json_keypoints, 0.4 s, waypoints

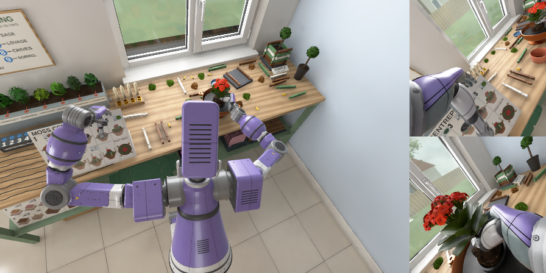R 713 -249 955, 67 66 -34, 70 -71 0, 6, tips 16 36 124, 23 56 125, 7 57 125, -10 43 56. L 420 369 1133, 1 1 -100, -99 15 0, 96, tips 15 15 121, 21 -109 123, 4 -109 124, -13 -109 120. Base. Camera -187 90 1947, 51 -16 -84, -16 -98 9
{"right": {"points": [633.1, -329.0, 996.1, 704.0, -240.3, 955.1, 722.2, -258.6, 955.0], "thumb": [15.9, 35.8, 124.0], "index": [23.4, 56.2, 124.8], "middle": [6.7, 57.0, 124.9], "ring": [-9.8, 42.5, 56.1]}, "left": {"points": [419.1, 368.5, 1252.6, 362.3, 377.6, 1132.3, 477.1, 360.8, 1132.8], "thumb": [15.5, 14.9, 121.0], "index": [21.3, -108.6, 122.5], "middle": [3.8, -109.3, 123.9], "ring": [-12.9, -109.4, 120.1]}, "base": [0.0, 0.0, 0.000]}

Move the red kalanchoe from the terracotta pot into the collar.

{"right": {"points": [633.2, -328.8, 981.1, 706.1, -242.2, 940.1, 720.2, -256.4, 940.1], "thumb": [17.4, 46.7, 120.3], "index": [23.2, 54.5, 124.3], "middle": [6.1, 50.3, 122.1], "ring": [-9.8, 42.6, 56.1]}, "left": {"points": [418.9, 368.6, 1252.8, 362.1, 377.7, 1132.5, 476.9, 360.9, 1133.0], "thumb": [15.5, 15.1, 120.9], "index": [21.2, -109.1, 122.9], "ring": [-12.8, -109.2, 120.2]}, "base": [0.2, -0.1, 0.000]}
